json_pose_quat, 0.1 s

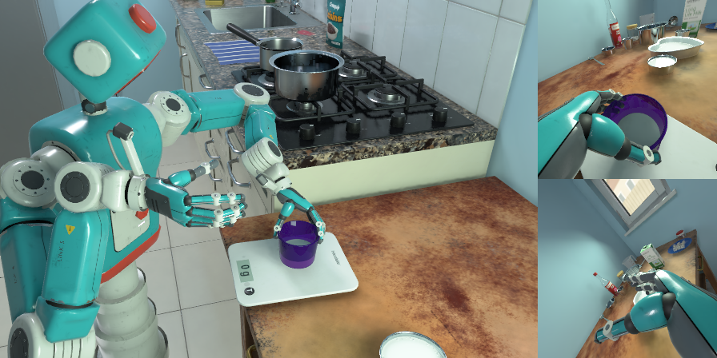R 358 -90 329, 55 83 7, 83 -54 -13, 63, tips 10 -8 81, 14 69 82, 3 70 83, -8 70 80, -19 69 68. L 345 139 87, 23 -60 -77, -93 -36 0, 63, tips 11 8 81, 14 -71 80, 3 -69 82, -8 -67 80, -19 -66 69. Camera 636 -474 616, -43 74 -51, 87 49 -1
{"right": {"position": [0.358, -0.090, 0.329], "rotation": [0.384, -0.621, -0.283, -0.621], "gripper": 0.063, "thumb": [0.010, -0.008, 0.081], "index": [0.014, 0.069, 0.082], "middle": [0.003, 0.070, 0.083], "ring": [-0.008, 0.070, 0.080], "little": [-0.019, 0.069, 0.068]}, "left": {"position": [0.345, 0.139, 0.087], "rotation": [0.195, 0.776, -0.530, 0.280], "gripper": 0.063, "thumb": [0.011, 0.008, 0.081], "index": [0.014, -0.071, 0.080], "middle": [0.003, -0.069, 0.082], "ring": [-0.008, -0.067, 0.080], "little": [-0.019, -0.066, 0.069]}}

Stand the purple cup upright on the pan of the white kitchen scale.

{"right": {"rotation": [0.384, -0.621, -0.283, -0.622]}, "left": {"position": [0.345, 0.139, 0.078], "gripper": 0.054, "thumb": [0.008, 0.000, 0.082], "index": [0.013, -0.064, 0.082], "middle": [0.003, -0.056, 0.082], "ring": [-0.007, -0.059, 0.081], "little": [-0.019, -0.067, 0.069]}}
